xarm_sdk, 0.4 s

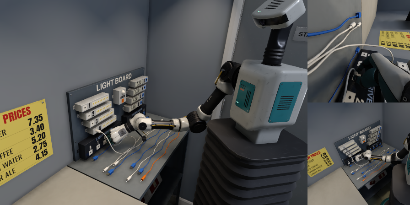R 581 -377 45, 59 -50 -63, 65 76 0, 0, tips 16 37 124, 17 58 126, 7 45 63, -10 43 56, -22 42 51. Base. Camera 594 623 701, -24 -90 -38, -97 23 6
arm.set_servo_cartesian([581.3, -376.8, 44.7, -179.8, 51.0, 139.7])
arm.set_gripper_position(0)
arm.move_thumb(15.9, 36.8, 124.3)
arm.move_index(17.4, 57.5, 126.0)
arm.move_middle(6.8, 44.8, 62.6)
arm.move_ring(-10.2, 43.0, 55.6)
arm.move_little(-21.7, 41.6, 51.0)
base.move(0.0, 0.0, 0.0)

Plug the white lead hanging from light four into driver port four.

arm.set_servo_cartesian([587.7, -382.8, 46.8, -179.7, 51.5, 139.8])
arm.set_gripper_position(1)
arm.move_thumb(17.4, 63.3, 112.6)
arm.move_index(20.8, 29.6, 112.3)
arm.move_ring(-10.6, 43.5, 56.0)
arm.move_little(-21.2, 41.2, 51.4)
